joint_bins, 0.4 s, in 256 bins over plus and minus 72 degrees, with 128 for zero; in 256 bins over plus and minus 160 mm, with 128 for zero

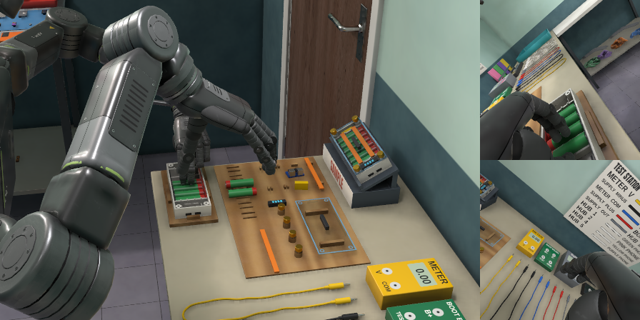R joints 126 56 -76 114 -91 99 -123, 434 -228 358, 0 0 -100, 100 0 0, 96, tips 15 -12 123, 21 106 124, 4 106 125, -13 107 122, -28 104 102. L joints 92 68 -105 96 145 -56 -89, 426 243 36, -1 -29 -96, -1 96 -29, 19, tips 15 -29 124, 24 -62 125, 7 -63 125, -10 -40 63, -21 -39 57. Torso joints 217. Base. Camera 300 -1028 856, 16 84 -52, 98 -19 0

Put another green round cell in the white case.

128 128 128 128 128 128 128 255 128 128 128 128 128 128 128 128 128 128 128 128 128 128 128 138 126 124 136 113 132 146 56 128 127 128 128 126 128 128 127 128 128 128 128 128 128 128 128 128 128 128
